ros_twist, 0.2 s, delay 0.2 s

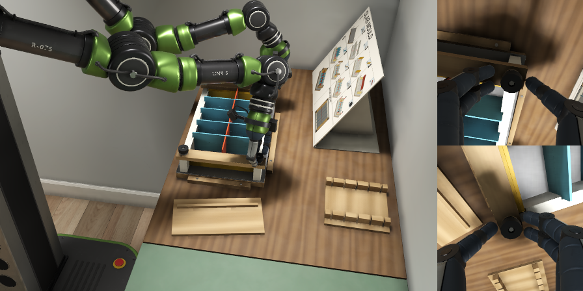R 658 44 959, 1 7 -100, 21 97 7, 33, tips 0 -25 146, 12 25 147, -12 25 146. L 654 396 957, -7 0 -100, 100 6 -7, 40, tips 0 29 145, 12 -28 147, -12 -28 147. Base. Camera 737 -955 1833, -14 75 -64, 98 18 0

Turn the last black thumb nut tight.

right_twist: {linear: {x: 0.002, y: -0.003, z: 0.001}, angular: {x: -0.02, y: -0.02, z: 1.86}}
right_gripper: {position: 0.033}
right_thumb: {thumb_x: 0.000, thumb_y: 0.000, thumb_z: 0.000}
right_index: {index_x: 0.000, index_y: 0.000, index_z: 0.000}
right_middle: {middle_x: 0.000, middle_y: 0.000, middle_z: 0.000}
left_twist: {linear: {x: 0.000, y: 0.000, z: 0.000}, angular: {x: 0.00, y: 0.00, z: 0.00}}
left_gripper: {position: 0.040}
left_thumb: {thumb_x: 0.000, thumb_y: 0.000, thumb_z: 0.000}
left_index: {index_x: 0.000, index_y: 0.000, index_z: 0.000}
left_middle: {middle_x: 0.000, middle_y: 0.000, middle_z: 0.000}
cmd_vel: {linear: {x: 0.000, y: 0.000}, angular: {z: 0.00}}
